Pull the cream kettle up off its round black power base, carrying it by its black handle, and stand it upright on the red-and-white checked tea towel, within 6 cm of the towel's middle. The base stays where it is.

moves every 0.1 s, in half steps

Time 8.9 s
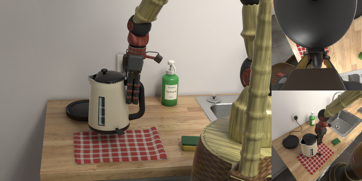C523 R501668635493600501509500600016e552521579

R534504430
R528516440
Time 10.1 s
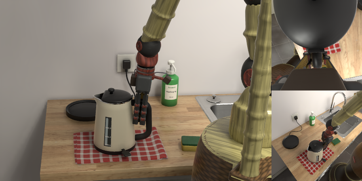C523 R508681620491600500509501600016e551524577

hold
R504504497500500496540
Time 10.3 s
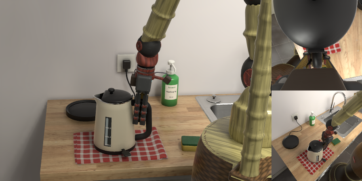C523 R508681620491600500509501600016e551524577

R503502499500500496540
R501502498499500497540
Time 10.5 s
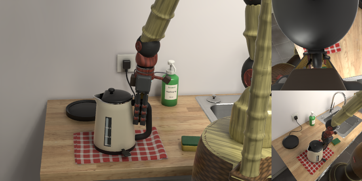C523 R508681620492600500509501600016e550524578

R501500498501500498540
R501500498501500498540
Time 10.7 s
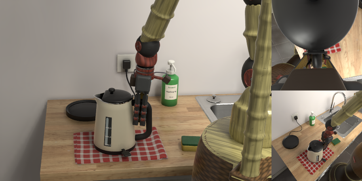C523 R508682620493600500509501600022e550524578

R501500498501500498540
R503498499500500500540
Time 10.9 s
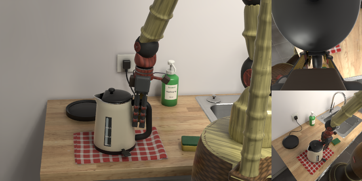C523 R508682621493600500509501600038e550525578

R504494497500500500540
R505480498
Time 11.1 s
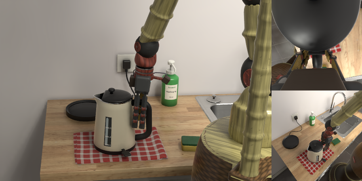C523 R508682620493600500509501600056e550525578

R505464498
R505440498
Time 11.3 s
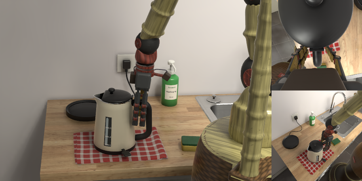C523 R508678620493600500509501600074e551523576

R507420499
R509402500
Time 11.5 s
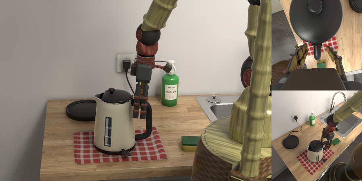C523 R509669620493600500509501600075e555518573

R513396500500500500500
R516394499
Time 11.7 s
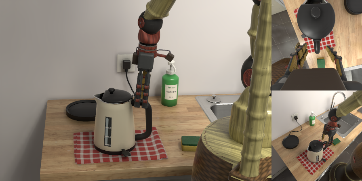C523 R510658620493600500509500600075e560513567

R523398498
R526414498
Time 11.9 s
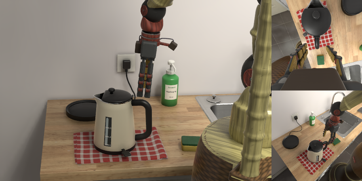C523 R512648620493600501509500600075e565509562

R523434498
R514464498
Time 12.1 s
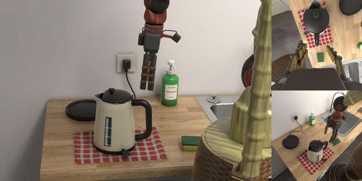C523 R515643620493600500509500600075e569506558

R506484501
R503498499
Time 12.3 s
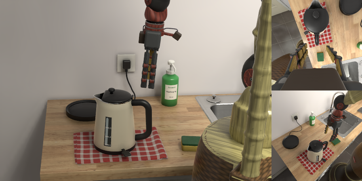C523 R515642620493600500509501600075e569505558

hold
hold
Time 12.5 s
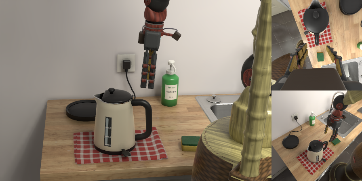C523 R515642620493600500509501600075e569505558

hold
R505496498
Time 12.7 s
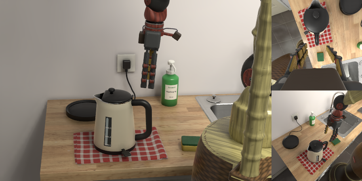C523 R515642620493600500509501600075e569505557

R504496500
hold
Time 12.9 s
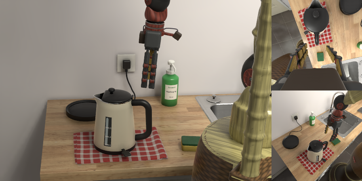C523 R515642620493600500509501600075e570505557

hold
hold
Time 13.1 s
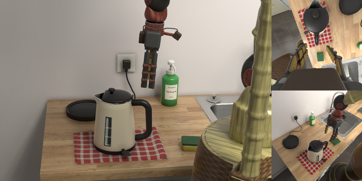C523 R515642620493600500509501600074e569505558

hold
hold
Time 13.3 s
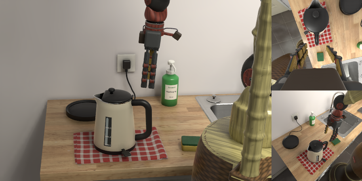C523 R515642620493600500509501600075e569505558

hold
hold
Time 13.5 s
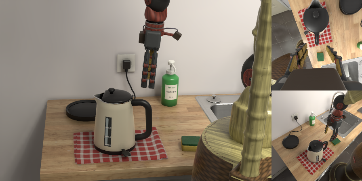C523 R515642620493600500509501600075e570505557

hold
hold
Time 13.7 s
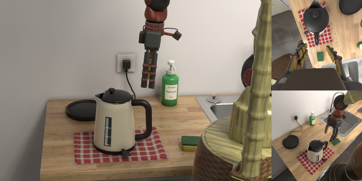C523 R515642620493600500509501600075e570505557

done
